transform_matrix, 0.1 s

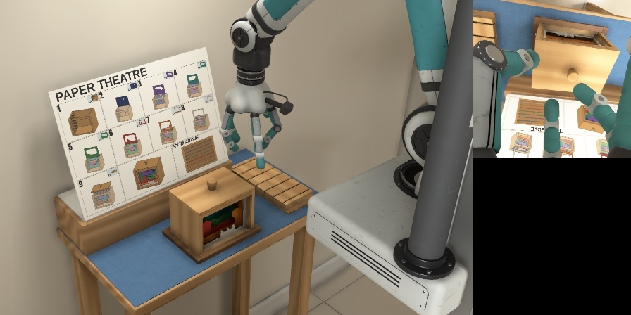R 473 96 1068, 1 1 -100, 68 73 1, 50, tips 0 -33 147, 109 -35 133, 19 26 147, -19 26 147, -113 -37 129. Base. Camera -448 849 1757, 67 -53 -52, -61 -79 1
matrix: -0.732 0.681 0.007 0.473 0.682 0.732 0.011 0.096 0.003 0.013 -1.000 1.068; gripper: 0.050; thumb: 0.000 -0.033 0.147; index: 0.109 -0.035 0.133; middle: 0.019 0.026 0.147; ring: -0.019 0.026 0.147; little: -0.113 -0.037 0.129
base: 0.000 0.000 0.000

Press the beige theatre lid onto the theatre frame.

matrix: -0.731 0.682 0.001 0.458 0.682 0.731 0.007 0.080 0.005 0.006 -1.000 1.080; index: 0.112 -0.036 0.130; middle: 0.019 0.027 0.146; ring: -0.020 0.026 0.146; little: -0.112 -0.037 0.130
